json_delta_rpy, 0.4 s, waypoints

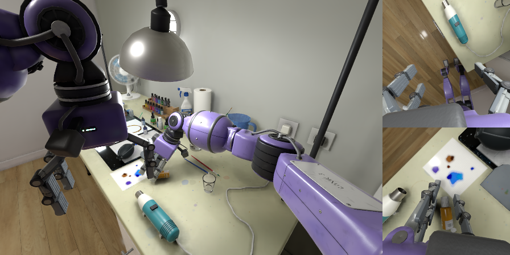R 787 -88 35, 13 49 -86, 82 -55 -19, 40. L 488 15 275, 0 0 -100, 0 -100 0, 128. Head -22 27. Camera 217 -34 513, 83 -33 -45, -37 -93 0

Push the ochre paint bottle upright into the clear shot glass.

{"right": {"position": {"x": 0.2, "y": 0.4, "z": 0.0}, "grip": 0.15}, "left": {"position": {"x": 0.1, "y": 0.0, "z": -0.1}}}
